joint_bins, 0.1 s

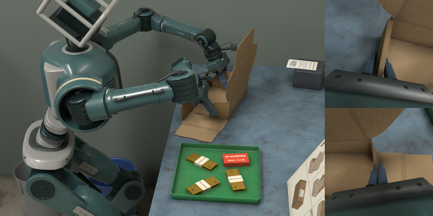R joints 103 12 -106 104 -112 84 -69, 485 -14 31, 53 -14 -84, -28 -96 -1, 2. L joints 92 48 -95 93 -96 60 -163, 580 203 23, 40 -23 -89, -50 -87 1, 24. Torso joints 241. Base. Camera 203 -1674 1040, 5 86 -51, 100 -8 -4

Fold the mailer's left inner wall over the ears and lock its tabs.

128 128 128 128 128 128 128 0 128 127 128 126 129 129 127 55 128 128 128 128
